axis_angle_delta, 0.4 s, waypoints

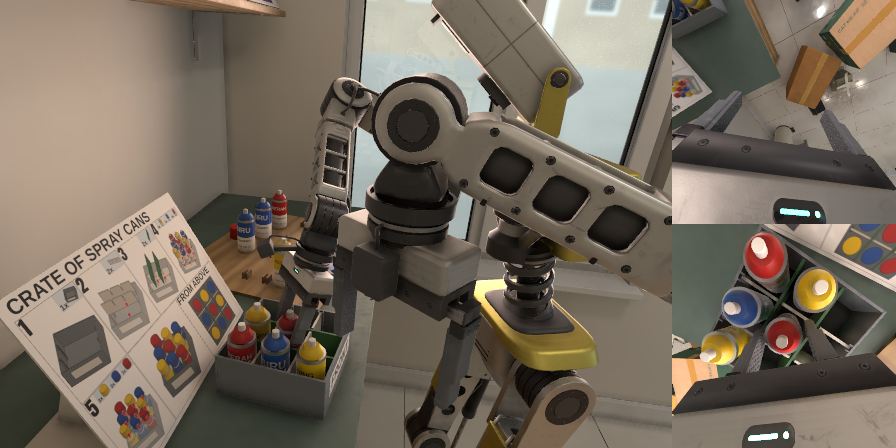R 456 51 96, 28 11 -95, 36 -93 0, 56. L 386 395 308, 0 0 -100, -57 82 0, 110. Base. Camera 496 709 566, -15 -91 -38, -99 14 6

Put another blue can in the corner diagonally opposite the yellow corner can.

right position: 0.1 -0.5 2.6; rotation: 0.44 -0.85 -0.30 0.1; gripper: 6.3
left position: 0.0 0.0 0.0
base: 0.0 0.0 0.0
